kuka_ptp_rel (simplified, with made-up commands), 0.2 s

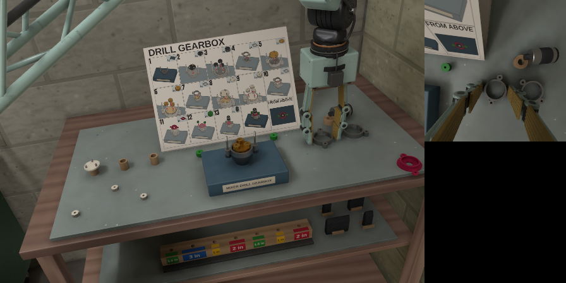R joints 49 64 70 0 46 -48, 665 -736 39, 0 0 -100, -1 -100 0, 68. Torso joints 164. Camera -162 -364 637, 82 -6 -56, -15 -98 -11

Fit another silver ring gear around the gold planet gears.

PTP_REL {A1 0.00, A2 0.06, A3 -0.07, A4 -0.01, A5 0.09, A6 0.02}
GRIP(50.4)
